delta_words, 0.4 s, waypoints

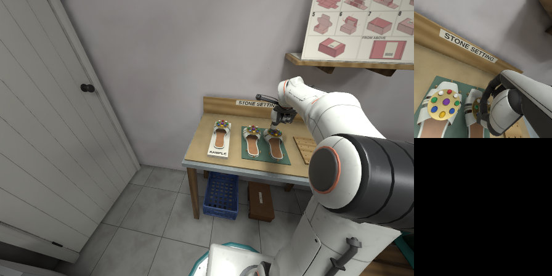R 364 448 622, 0 100 0, 55 0 84, 0, tips 23 58 154, 28 73 156, 9 65 87, -15 62 78, -32 60 71. Base. Camera 1364, 0 64 77, 100 0 0

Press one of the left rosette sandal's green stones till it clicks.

R left 51 down 1 away 12 tipaway 0t501500499i499501500m500498507r501498506l501498504 B500500500
